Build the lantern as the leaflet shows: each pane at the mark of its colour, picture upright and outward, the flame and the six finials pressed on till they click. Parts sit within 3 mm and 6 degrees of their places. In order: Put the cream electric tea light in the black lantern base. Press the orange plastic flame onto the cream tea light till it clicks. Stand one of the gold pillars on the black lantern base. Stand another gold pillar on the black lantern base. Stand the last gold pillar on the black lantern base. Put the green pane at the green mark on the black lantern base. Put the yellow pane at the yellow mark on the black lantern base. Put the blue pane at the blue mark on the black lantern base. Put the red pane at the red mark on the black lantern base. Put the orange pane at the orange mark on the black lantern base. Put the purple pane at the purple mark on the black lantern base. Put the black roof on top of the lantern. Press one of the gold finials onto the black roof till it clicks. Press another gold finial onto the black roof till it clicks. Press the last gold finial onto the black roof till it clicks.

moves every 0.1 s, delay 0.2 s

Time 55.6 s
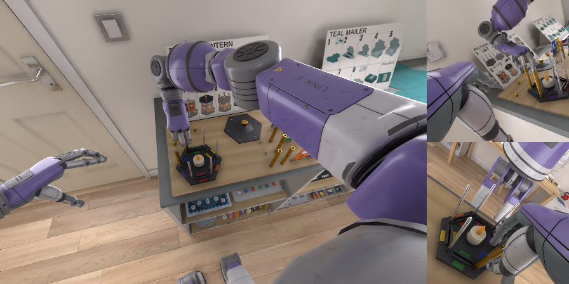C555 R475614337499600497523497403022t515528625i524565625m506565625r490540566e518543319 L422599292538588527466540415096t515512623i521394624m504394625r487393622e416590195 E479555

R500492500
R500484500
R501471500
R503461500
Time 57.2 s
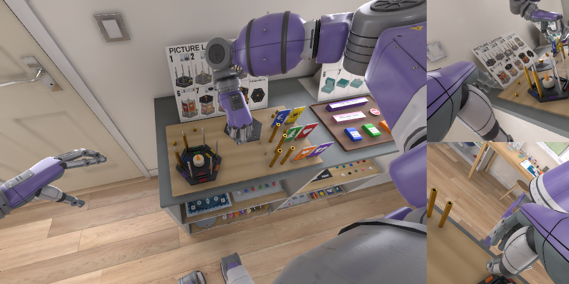C555 R520600329499600499538500407022t515528625i524565625m506565625r490540566e566528323 L422599292538588527466541415096t515512623i521394624m504394625r487393622e416590195 E479555

R550508491500495499500e537497481
R548508491500496499500e534497480
R538510492500497500500
R528514495500497500500
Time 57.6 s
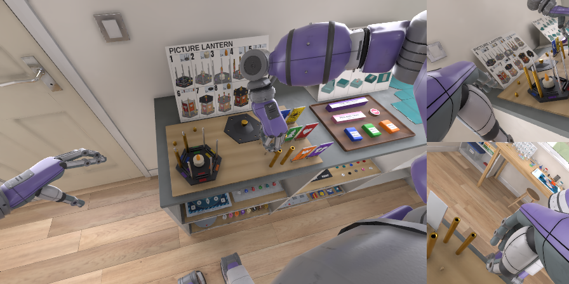C555 R545604325500600500545500411022t515528625i524565625m506565625r490540566e588528313 L421599292538588527466541415096t515512623i521394624m504394625r487393622e416590195 E479555

R515522498
R505528499
R500524500
R500517500
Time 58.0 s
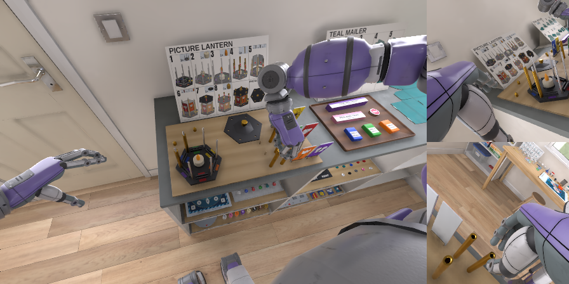C555 R553613323500600500547500412022t515528625i524565625m506565625r490540566e592531310 L422599292538588527466540415096t515512623i521394624m504394625r487393622e416590195 E479555

R500508500
hold
hold
R500500500t500503500i500498500m500497500
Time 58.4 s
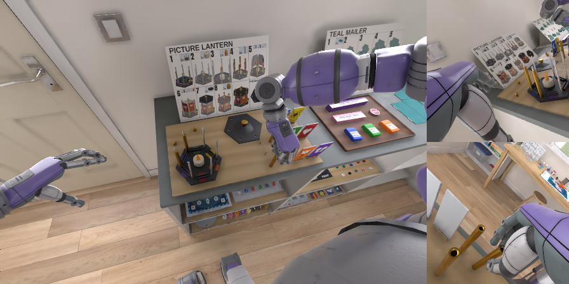C555 R553617323500600500547500412022t515528625i524565625m506565625r490540566e590533311 L422599292538588527466540415096t515512623i521394624m504394625r487393622e416590195 E479555

Rt500506500i500496500m500495500
Rm500495500
Rt500505500i500496500m500495500
Rt500505500i500496500m500495500
Rt500505500i500496500m500495500
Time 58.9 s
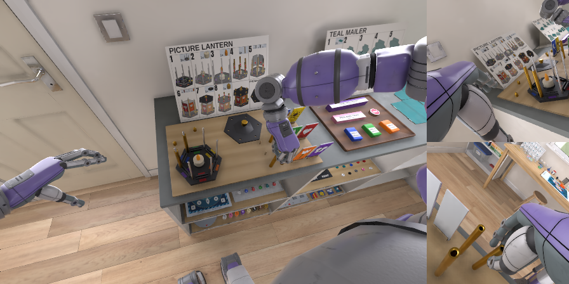C555 R553617323500600500547500412012t515534625i524561625m506560625r490540566e591533311 L422599292538588527466540415096t515512623i521394624m504394625r487393622e416590195 E479555

Rt500505500i500495500m500495500
Rt500500499i500495500m500499499
Rt500504499i499499500m500498499
Rt501512496i499498498m500495497r500500498
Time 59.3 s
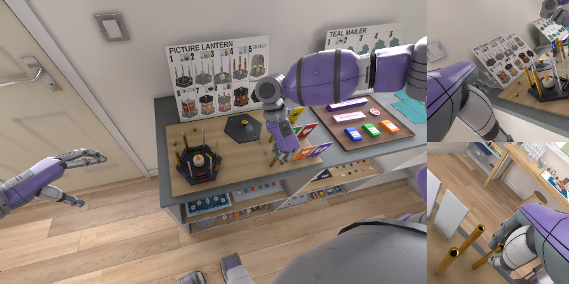C555 R553617323500600500547500412005t515536625i524557626m506556626r490540566e591533311 L422599292538588527466540415096t515512623i521394624m504394625r487393622e416590195 E479555

Rt501518494i498496498m500493497r500500497
Rt501514495
Rt500511496i499494498r500500497
R500498500r500500497
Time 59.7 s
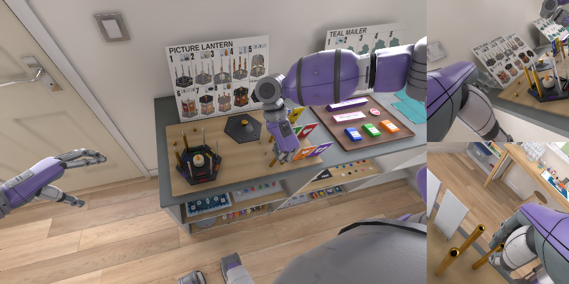C555 R553617323500600500547500412003t516539624i524558625m507556625r490540564e591533311 L422599292538588527466540415096t515512623i521394624m504394625r487393622e416590195 E479555

R500488500
R499477500r500501497
R493471499
R485471497t500512496r500501497e496488504
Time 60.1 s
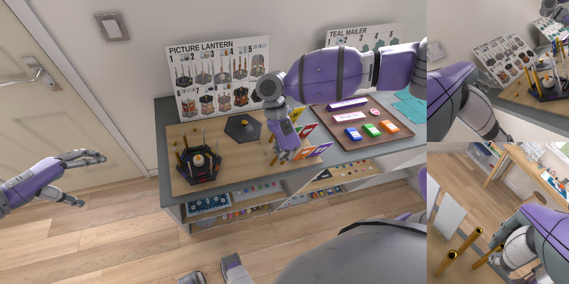C555 R553612323500600500548500412003t516538624i524557625m507556625r490540560e592531310 L422599292538588527466540415096t515512623i521394624m504394625r487393622e416590195 E479555

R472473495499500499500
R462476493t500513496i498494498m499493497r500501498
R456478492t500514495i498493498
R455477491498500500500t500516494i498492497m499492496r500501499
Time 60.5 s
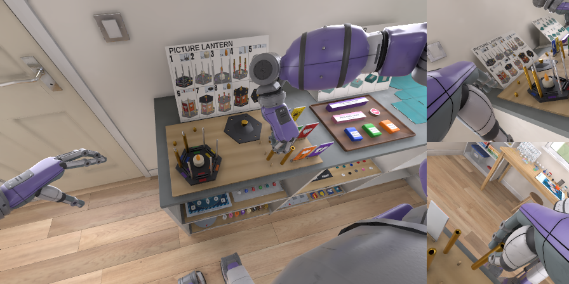C555 R544601321500600500547499412003t516538624i524557625m507556625r490541557e590527312 L422599292538588527466540415096t515512623i521394624m504394625r487393622e416590195 E479555

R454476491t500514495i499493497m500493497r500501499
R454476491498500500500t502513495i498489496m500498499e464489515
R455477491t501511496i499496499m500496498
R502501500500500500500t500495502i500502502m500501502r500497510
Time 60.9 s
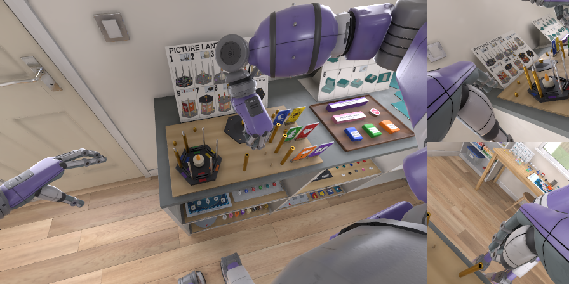C555 R521590317501600497548497412000t515545622i523553624m506552624r490543556e572523321 L422599292538588527466540415096t515512623i521394624m504394625r487393622e416590195 E479555

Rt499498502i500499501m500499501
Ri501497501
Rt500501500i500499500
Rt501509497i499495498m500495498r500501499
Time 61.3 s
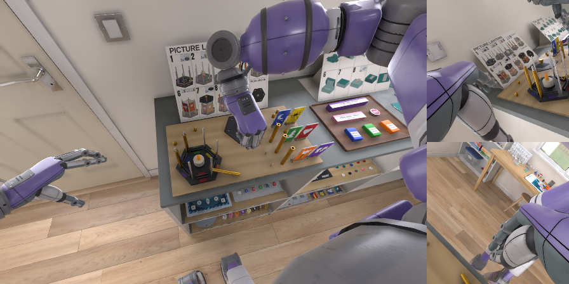C555 R522590317501600497548497412000t515542624i524553626m506552625r490540565e572523321 L421599292538588527466540415096t515512623i521394624m504394625r487393622e415590195 E479555

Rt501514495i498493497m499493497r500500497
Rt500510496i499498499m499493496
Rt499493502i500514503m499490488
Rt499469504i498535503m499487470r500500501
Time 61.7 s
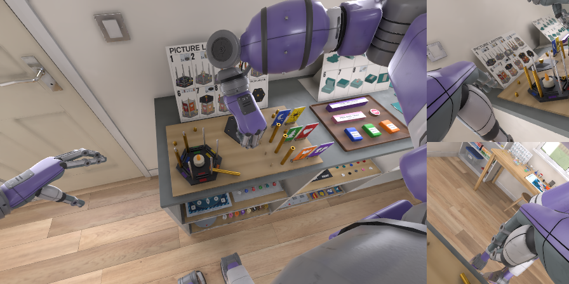C555 R522590317501600497548497412000t516545624i524552625m505550624r490540563e573523321 L422599292538588527466540415096t515512623i521394624m504394625r487393622e416590195 E479555

Rt498459503i496540501m500492457r500500502
Rt498456498i493536496m501501466r500500503
Rt501469496i494523495
Rt501482496i495512497
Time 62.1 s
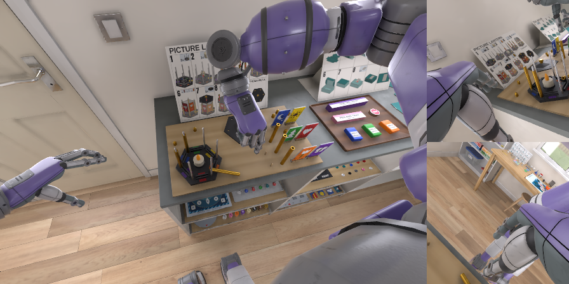C555 R522590317501600497548497412045t514506627i520593627m505539582r490540565e573523321 L422599292538588527466540415096t515512623i521394624m504394625r487393622e416590195 E479555

Rm500502497
Rm500502497
Ri500501500
hold
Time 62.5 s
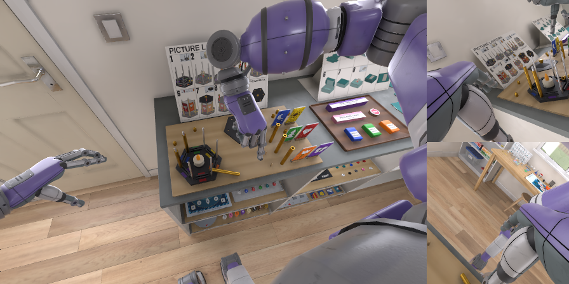C555 R522590317501600497548497412070t515489623i515605624m506543576r490540566e573523321 L422599292538588527466540415096t515512623i521394624m504394625r487393622e416590195 E479555

Rt500501500i500495501
R500496500t500506501i500488502
R499492500499501502500t500511501i500488501
R496496500497506507500t500514500i500493499
R492505501494512514500t500513495
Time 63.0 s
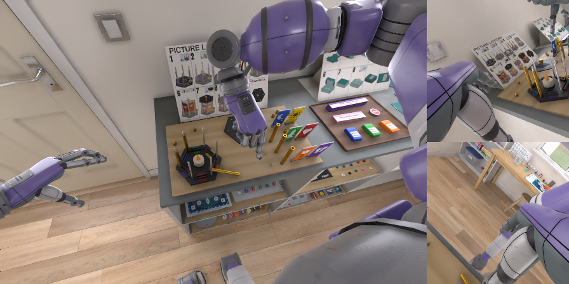C555 R522589317501600497547497412062t515492624i515595627m506544575r490540566e574523321 L422599292538588527466540415096t515512623i521394624m504394625r487393622e416590195 E479555

R488514500492517522500t500512489i500494491
R486519499493521528500t501512484i501489483
R484521497494523531500t501510487i501489484
R483523496496524533500t501512492i501491490
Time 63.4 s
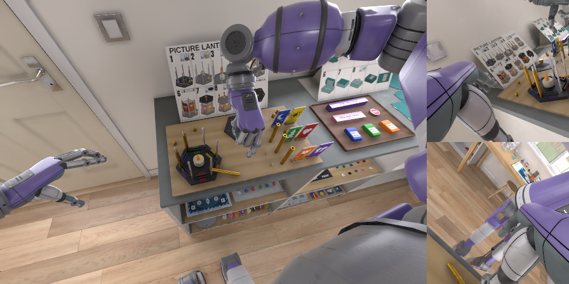C555 R516592317475596490529498404040t515510617i515585621m506544575r490540566e584529315 L422599292538588527466540415096t515512623i521394624m504394625r487393622e416590195 E479555

R486526497499520527500t501510497i501490497
R490530498501515520500t501505499i501493499
R494537499501509513500t500501500i501495500
R498541499501504506500i501496500e496516500
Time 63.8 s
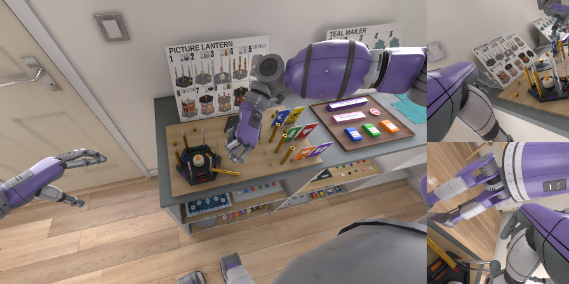C555 R509600316438579499501499400022t517522607i516574608m506544575r490540566e594536308 L421599292538588527466541415096t515512623i521394624m504394625r487393622e416590195 E479555

R500543499
R500540500t500503500
R500535499t501504500
R500528499t500501499i500498499m500500499
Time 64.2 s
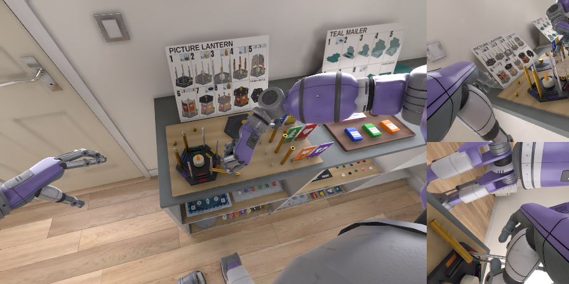C555 R507619316429571505492500400017t517523607i518567608m506544575r490540566e592546307 L422599292538588527466540415096t515512623i521394624m504394625r487393622e416590195 E479555

R500522500i500499500
R500515500t500500499
R501509500t500504499i500497499m500500499r500500499
Rt501508498i501493497m500500497r500500497
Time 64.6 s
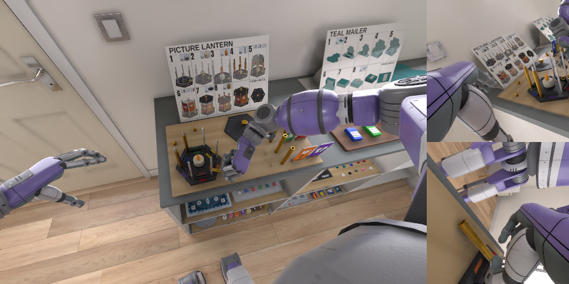C555 R507631315429571505493500400015t517525606i518566607m506543574r490540566e589551307 L422599292538588527466540415096t515512623i521394624m504394625r487393622e416590195 E479555

R500501500t500502501i499501500m500500501r500500501
Ri499503501
Rt500497502i499505502r500500502
R500501500t500496501i500504501
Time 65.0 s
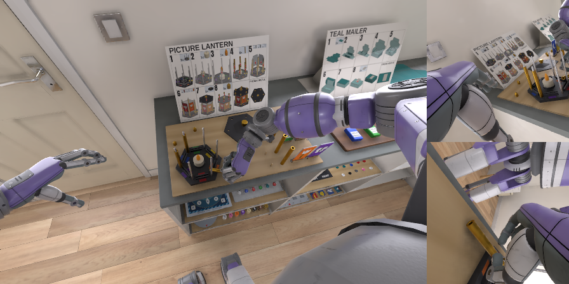C555 R507632315429571505492500400008t517530605i518563607m506543573r490540565e589551307 L422599292538588527466540415096t515512623i521394624m504394625r487393622e416590195 E479555

R500502500t500497500i500503500
R499504500500499500500
R499506500
R500507500
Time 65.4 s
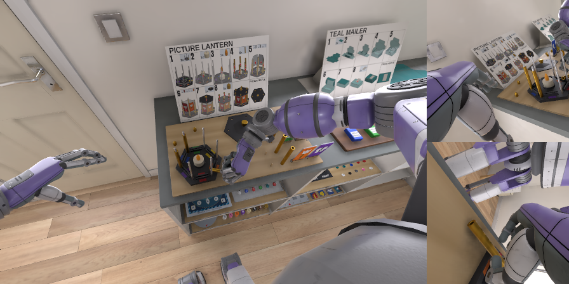C555 R507633315430571505493500400015t517526607i517568608m506543574r490540566e588552307 L422599292538588527466540415096t515512623i521394624m504394625r487393622e416590195 E479555

R500507500
R500506499
R500505499
R500503500
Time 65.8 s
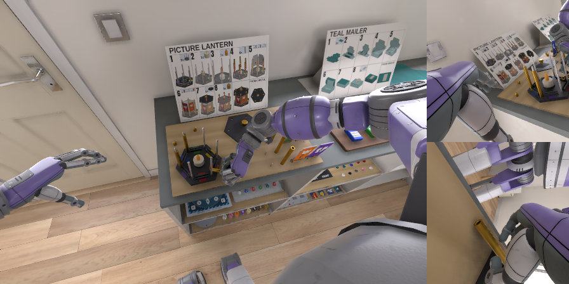C555 R507636315429571505493500400015t517526606i517569607m506543574r490540566e587554307 L422599292538588527466540415096t515512623i521394624m504394625r487393622e416590195 E479555

hold
hold
Rt500504500i500496500
Rt500505500i500495500
hold
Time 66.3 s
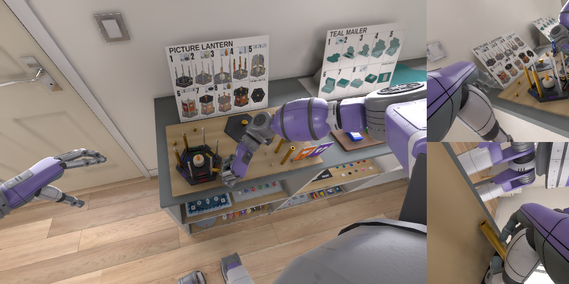C555 R507637315429571505493500400015t517526606i517569607m506543574r490540566e586554307 L422599292538588527466540415096t515512623i521394624m504394625r487393622e416590195 E479555

Ri500495500
Rt500501500i500495500
Rt500501500
Rt500502500i500495500
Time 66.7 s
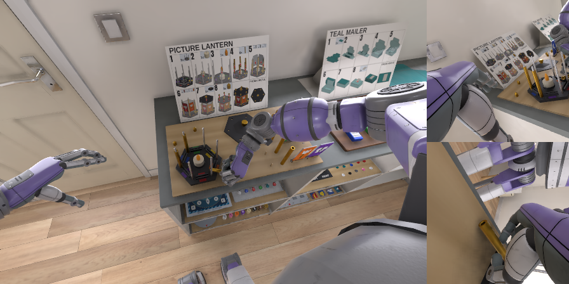C555 R507637315429571505493500400008t517531606i518564608m506543574r490540566e586554307 L422599292538588527466540415096t515512623i521394624m504394625r487393622e416590195 E479555

Rt500503500i500495500
Rt500504500i500495500
Ri500499500
Rt501501498i501498498
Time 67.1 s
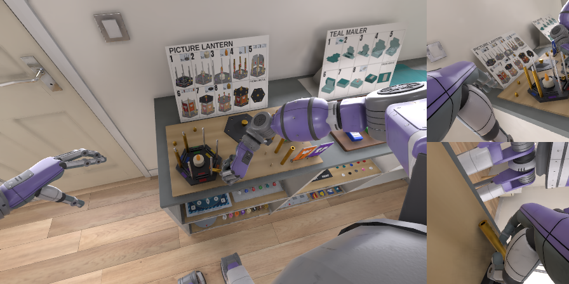C555 R507637315429571505493500400002t517533607i518558609m506543574r490540566e586554307 L422599292538588527466540415096t515512623i521394624m504394625r487393622e416590195 E479555

Rt501503497i501495497m500500497r500500497
Rt501505496i501492495
Ri501494497m500500497r500500497
Rt500506498i501493497m500500497r500500497
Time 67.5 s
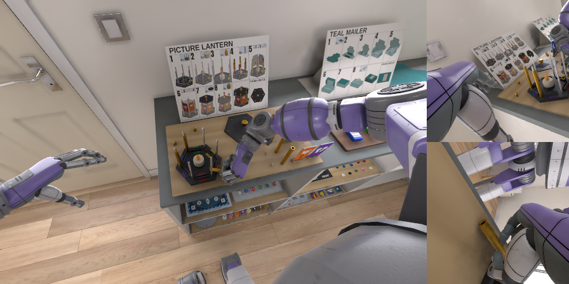C555 R507637315430571505493500400001t518534605i519556607m506543572r490540564e586554307 L422599292538588527466540415096t515512623i521394624m504394625r487393622e416590195 E479555

Rm500500497
Rm500500497r500500497
Rm500500497r500501497
hold
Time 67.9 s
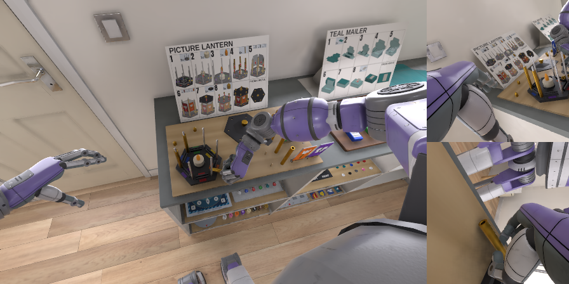C555 R507637315429571505493500400001t518534606i519556608m506544569r490540561e586554307 L422599292538588527466540415096t515512623i521394624m504394625r487393622e416590195 E479555

R500499500m500500497r500501497
R500496500
R501493501m500500497r500501498
R501491501
R501490500
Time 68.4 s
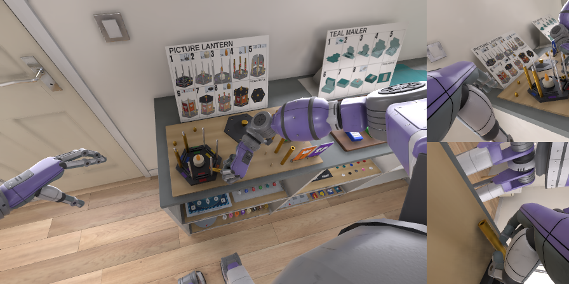C555 R507636315430571505493500400001t517534606i519556608m506544565r490541557e587553307 L422599292538588527466540415096t515512623i521394624m504394625r487393622e416590195 E479555

R501490501m500501499r500501499
R502488501
R503482502
R504477502
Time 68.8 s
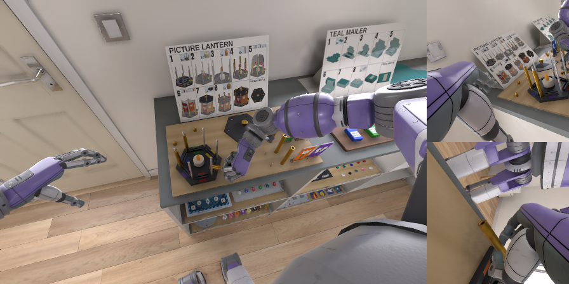C555 R507632316430571505493500400001t517534606i519556608m506544563r490542556e589551307 L422599292538588527466540415096t515512623i521394624m504394625r487393622e416590195 E479555

R505473502
R505472501e510483498
R505473502
R505475502
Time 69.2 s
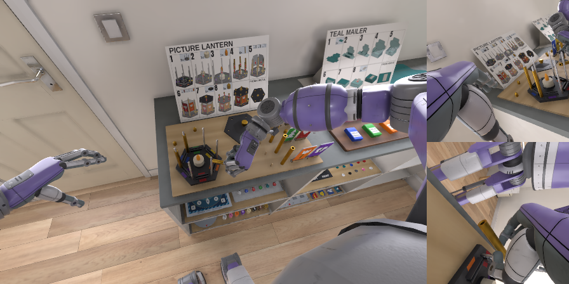C555 R509622316430571505493500400001t517534606i519556608m506545563r490543555e593546306 L422599292538588527466540415096t515512623i521394624m504394625r487393622e416590195 E479555

R504482501
R502489501
hold
R499499500
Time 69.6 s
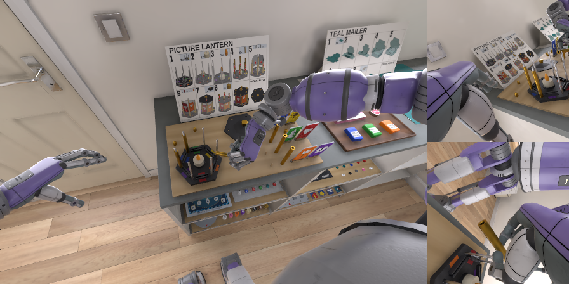C555 R511611317430571505493500400001t517534606i519556608m506545563r490543555e597540304 L422599292538588527466540415096t515512623i521394624m504394625r487393622e416590195 E479555

hold
hold
R500490500
R499481501500502498500
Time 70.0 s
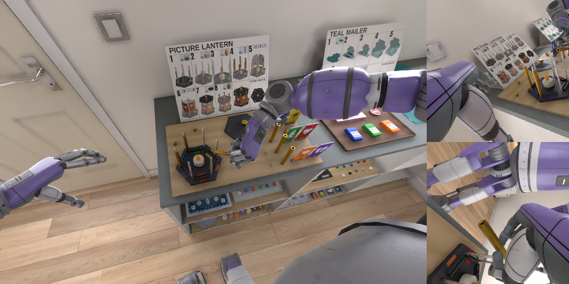C555 R511611317430571505493500400001t517534606i519556608m506545563r490543555e597540304 L422599292538588527466540415096t515512623i521394624m504394625r487393622e416590195 E479555

R497484502499507493500
R494491503498512489500
R491492505497517484500
R489491507495521481500
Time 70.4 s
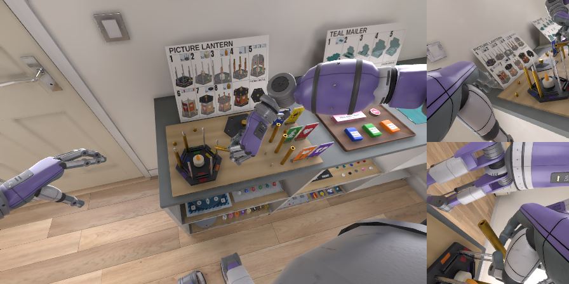C555 R511606318433574508489500401001t517534606i519556608m506545563r490543555e598537304 L422599292538588527466540415096t515512623i521394624m504394625r487393622e416590195 E479555

R488491508493522480500
R488491508491523481500
R487491509489523481500e480486517
R488492509488523482500
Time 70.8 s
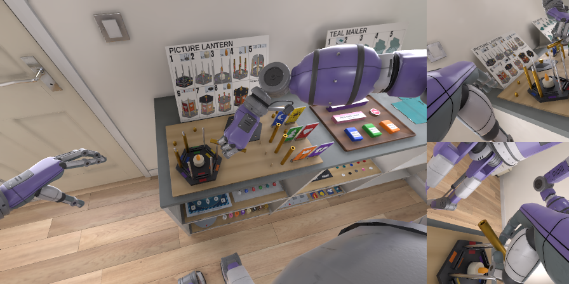C555 R507602321464591518456500410001t517534606i519556608m506545563r490543555e594532309 L422599292538588527466540415096t515512623i521394624m504394625r487393622e416590195 E479555

R488492510486523483500
R489492510485523485500
R489492511484523487500
R489493511483523488500
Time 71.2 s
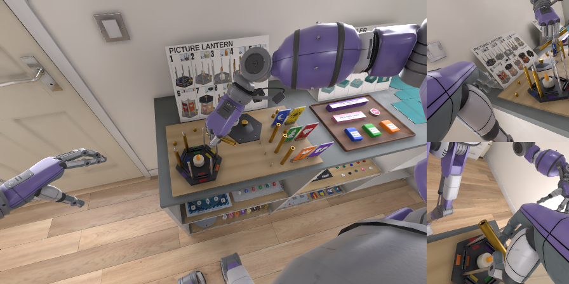C555 R503599325491599509431500427001t517534606i519556608m506545563r490543555e586528314 L422599292538588527466540415096t515512623i521394624m504394625r487393622e416590195 E479555

R490494512482522489500
R491494511482522491500
R491494511480523492500
R492494512480523494500
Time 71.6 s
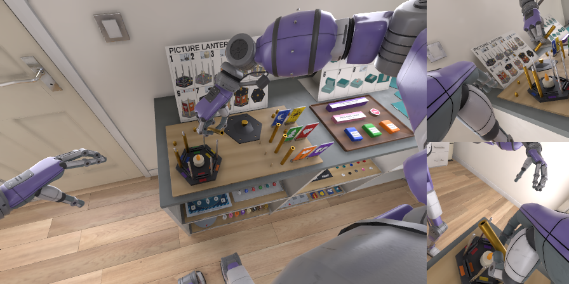C555 R499596329509598483411500455001t517534606i519556608m506545563r490543555e577527319 L422599292538588527466540415096t515512623i521394624m504394625r487393622e416590195 E479555

R492494512479523496500
R493495511479522498500
R494495511479522500500
R494495511479523502500
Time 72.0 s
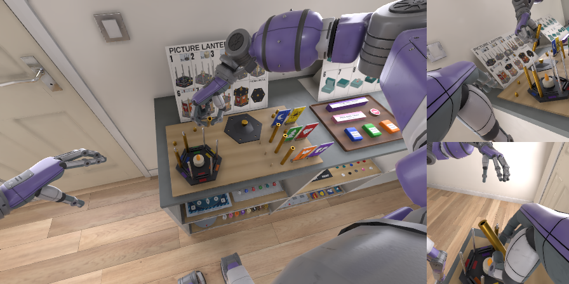C555 R495593333504584447400501493001t517534606i519556608m506545563r490543555e572530321 L422599292538588527466540415096t515512623i521394624m504394625r487393622e416590195 E479555

R495495510480523504500
R496496509481521505500
R496498508485518505500
R497500506488514504500
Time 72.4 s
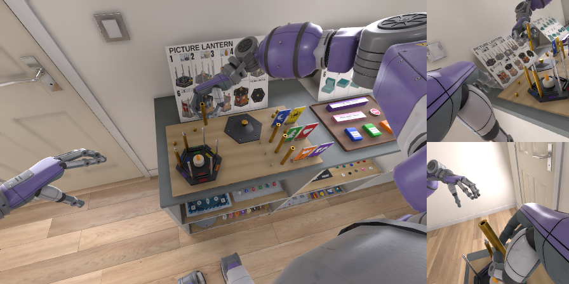C555 R492590336483566427403500523001t517534606i519556608m506545563r490543555e573534320 L422599292538588527466540415096t515512623i521394624m504394625r487393622e416590195 E479555

R498505502493508503500
R499508500
R500506500500501500500
hold
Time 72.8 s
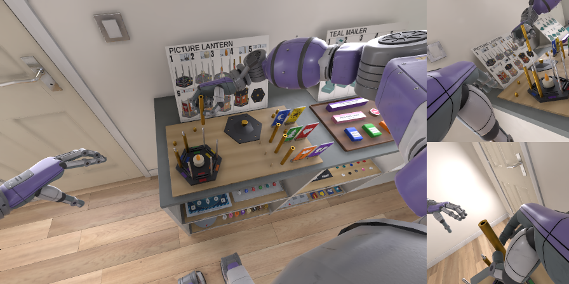C555 R489590339463550422410501543001t517534606i519556608m506545563r490543555e576539318 L422599292538588527466540415096t515512623i521394624m504394625r487393622e416590195 E479555

R500501500
hold
R500501500
R500503500
R500505501
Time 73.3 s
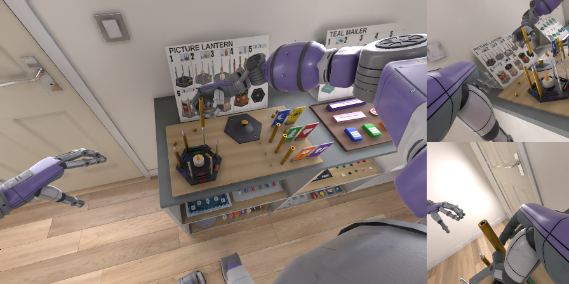C555 R489591339463550422410501544001t517534606i519556608m506545563r490543555e576540318 L422599292538588527466540415096t515512623i521394624m504394625r487393622e416590195 E479555

R500507501501500500500
R500508500
R500509500
R500512500
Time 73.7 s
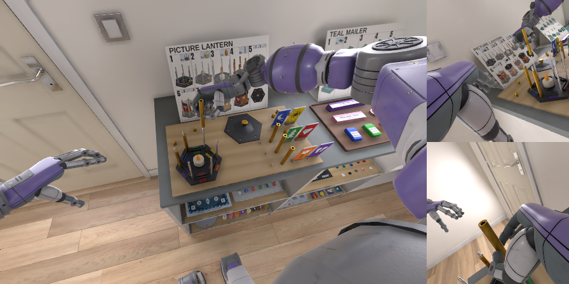C555 R489594339463551422410501544001t517534606i519556608m506545563r490543555e575541318 L422599292538588527466540415096t515512623i521394624m504394625r487393622e416590195 E479555

R500517500
R500523500
R500531500
R500537500
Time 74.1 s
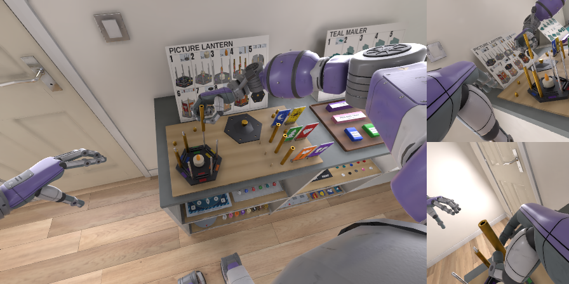C555 R489599339463551422410501544001t517534606i519556608m506545563r490543555e574544318 L422599292538588527466540415096t515512623i521394624m504394625r487393622e416590195 E479555

R500540500
R500537500
R500531500
R500523500
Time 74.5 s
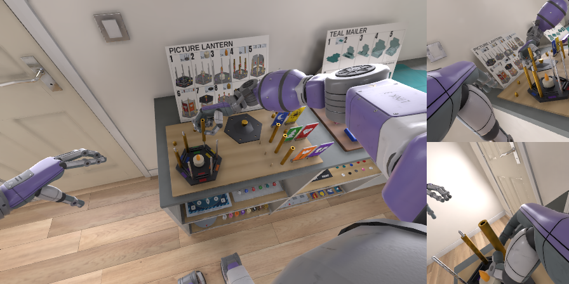C555 R489614339463551422410501544001t517534606i519556608m506545563r490543555e567553317 L422599292538588527466540415096t515512623i521394624m504394625r487393622e416590195 E479555

R500515500
R500508500
R500503500
hold
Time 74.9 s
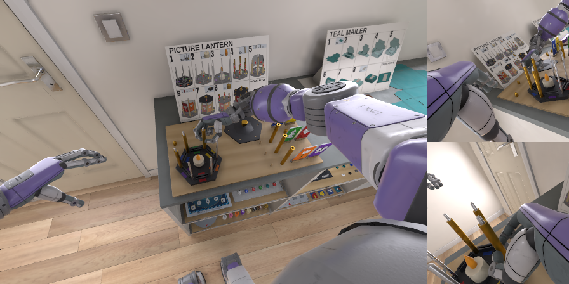C555 R489625339462551422410501544001t517534606i519556608m506545563r490543555e560561316 L422599292538588527466540415096t515512623i521394624m504394625r487393622e416590195 E479555

hold
Rt501504498i501495497
Rt500501499i500498499
Rt500499500i500501500
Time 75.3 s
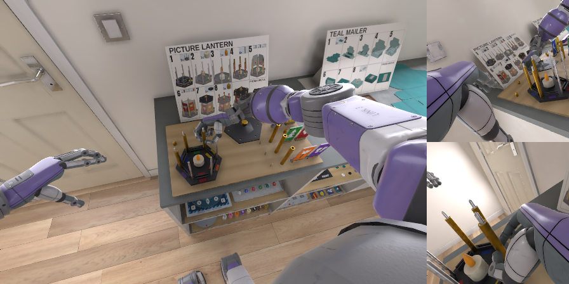C555 R489626339463551422410501544001t517534606i519556608m506545563r490543555e559561316 L422599292538588527466540415096t515512623i521394624m504394625r487393622e416590195 E479555

Rt500498500i500501500
Rt500497500i500502499
Rt500497500
Rt500494501i499507500m500500502r500499502
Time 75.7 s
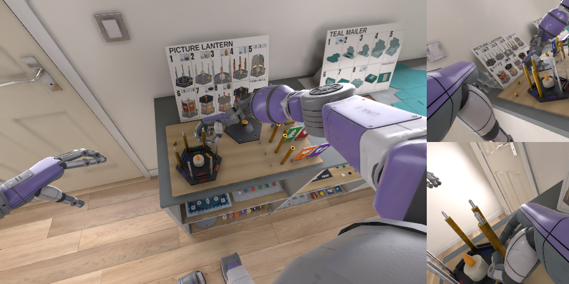C555 R489626339463551422410501544004t518533606i518558608m506545563r490543555e559561316 L422599292538588527466540415096t515512623i521394624m504394625r487393622e416590195 E479555

Rt499493500i498509500m500499506r500499505
Rt500496500i499508500r500498507
Rt500499500m500500506r500498506
Rm500500506r500499505
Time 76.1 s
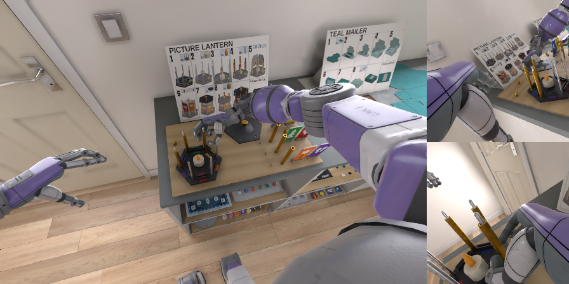C555 R489626339463551422410501544014t517526606i517566608m506544566r490542559e559561316 L422599292538588527466540415096t515512623i521394624m504394625r487393622e416590195 E479555

R501498503
R502496506m500500503r500500502
R504492510
R507485513501499500500m500500501r500500501
